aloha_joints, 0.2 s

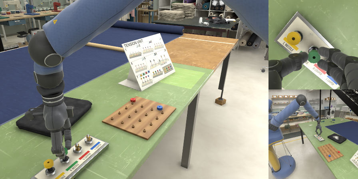R joints -44 145 20 101 -46 28 -155, 779 -434 934, 0 0 -100, 49 -87 0, 19, tips 0 -22 176, 15 19 178, -15 20 178. Torso joints 615. Base. Camera 358 16 1422, 31 -85 -43, -94 -35 0
[-0.772, 2.526, 0.351, 1.764, -0.800, 0.492, -2.706, 0.13, 0.000, -0.022, 0.176, 0.015, 0.019, 0.178, -0.015, 0.020, 0.178, 0.615, 0.000, 0.000, 0.000]

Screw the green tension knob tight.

[-0.797, 2.488, 0.410, 1.755, -0.863, 0.472, -2.376, 0.02, 0.000, -0.015, 0.173, 0.015, 0.015, 0.176, -0.015, 0.015, 0.176, 0.616, 0.000, 0.000, 0.000]
